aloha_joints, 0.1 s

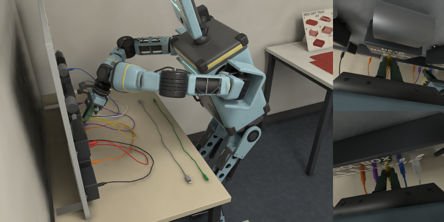R joints 114 32 -107 87 -125 57 -109, 663 -177 84, 57 0 -82, 0 -100 0, 11. L joints 135 17 -110 80 -100 65 -113, 665 77 256, 56 -1 -83, -1 -100 0, 11. Torso joints 425. Base. Camera 744 1298 1007, -29 -80 -53, -93 36 -3
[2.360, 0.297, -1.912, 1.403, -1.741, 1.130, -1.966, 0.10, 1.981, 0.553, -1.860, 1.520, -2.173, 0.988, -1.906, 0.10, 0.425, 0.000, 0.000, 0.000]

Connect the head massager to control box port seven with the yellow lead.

[2.345, 0.282, -1.912, 1.355, -1.750, 1.111, -1.991, 0.00, 1.973, 0.533, -1.857, 1.466, -2.172, 0.964, -1.929, 0.00, 0.425, 0.000, 0.000, 0.000]
